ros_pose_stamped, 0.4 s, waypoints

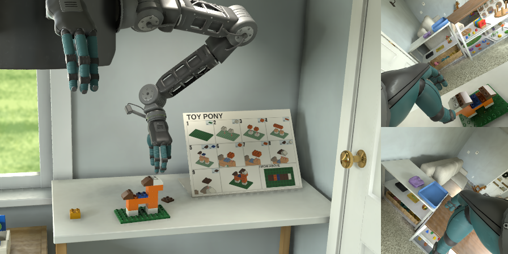R 632 -72 1355, 0 0 -100, 100 0 0, 96, tips 15 -12 123, 21 106 124, 4 106 125, -13 107 122. L -16 316 944, 1 0 -100, -100 8 -1, 56, tips 15 -11 124, 24 -82 125, 6 -83 125, -10 -40 66. Base. Camera 1579 -300 1535, -88 40 -26, 41 91 3
right_pose: {position: {x: 0.6319, y: -0.0723, z: 1.3550}, orientation: {x: -0.707, y: -0.707, z: 0.000, w: 0.000}}
right_gripper: {position: 0.0960}
right_thumb: {thumb_x: 0.0149, thumb_y: -0.0120, thumb_z: 0.1231}
right_index: {index_x: 0.0211, index_y: 0.1056, index_z: 0.1242}
right_middle: {middle_x: 0.0039, middle_y: 0.1063, middle_z: 0.1253}
right_ring: {ring_x: -0.0125, ring_y: 0.1067, ring_z: 0.1216}
left_pose: {position: {x: -0.0156, y: 0.3157, z: 0.9444}, orientation: {x: -0.679, y: 0.734, z: -0.004, w: 0.001}}
left_gripper: {position: 0.0565}
left_thumb: {thumb_x: 0.0153, thumb_y: -0.0109, thumb_z: 0.1242}
left_index: {index_x: 0.0239, index_y: -0.0823, index_z: 0.1254}
left_middle: {middle_x: 0.0059, middle_y: -0.0826, middle_z: 0.1251}
left_ring: {ring_x: -0.0098, ring_y: -0.0399, ring_z: 0.0659}
base: {forward: 0.0000, left: 0.0000, turn_left: 0.000}

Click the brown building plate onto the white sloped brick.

right_pose: {position: {x: 0.6319, y: -0.0721, z: 1.3551}, orientation: {x: -0.707, y: -0.707, z: 0.000, w: 0.000}}
left_pose: {position: {x: -0.0156, y: 0.3157, z: 0.9443}, orientation: {x: -0.679, y: 0.734, z: -0.004, w: 0.001}}
left_gripper: {position: 0.0650}
left_thumb: {thumb_x: 0.0153, thumb_y: 0.0091, thumb_z: 0.1238}
left_index: {index_x: 0.0177, index_y: -0.1027, index_z: 0.1246}
left_middle: {middle_x: 0.0052, middle_y: -0.0444, middle_z: 0.0873}
left_ring: {ring_x: -0.0098, ring_y: -0.0400, ring_z: 0.0654}
base: {forward: 0.0001, left: 0.0000, turn_left: 0.000}
